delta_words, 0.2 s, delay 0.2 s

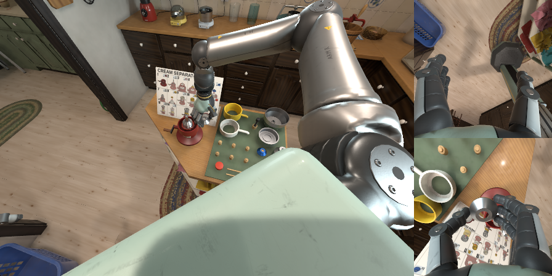R -11 532 450, 0 100 -1, -84 -1 -53, 49, tips 0 -33 145, 23 27 146, 0 34 147, -23 28 146. L -525 376 -21, 0 100 0, 88 0 48, 126, tips 0 76 145, 23 -74 147, 0 -74 147, -23 -74 147. Base. Head -29 57. Camera 742, 0 84 54, 100 0 0

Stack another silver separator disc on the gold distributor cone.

R left 84 up 7 away 43 tipaway 0 close 15t500505499i500500501m500493498r500500500 L left 1 down 1 B500500500
